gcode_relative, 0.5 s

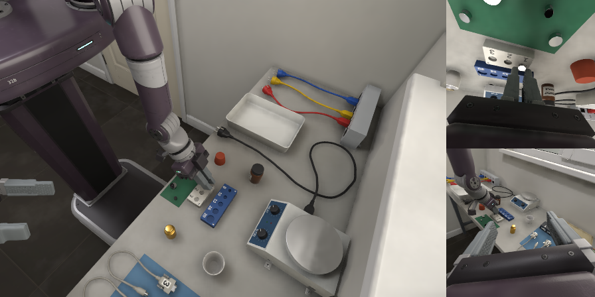R 336 -234 245, 75 63 -19, 65 -67 37, 94. L 499 68 38, 55 6 -83, -10 100 1, 12. Camera 686 -209 652, -28 53 -80, 85 53 5

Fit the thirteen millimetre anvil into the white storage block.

T2 G91 G1 X0.5 Y0.5 Z-2.6 A0.0 B0.0 C0.0 S0.0
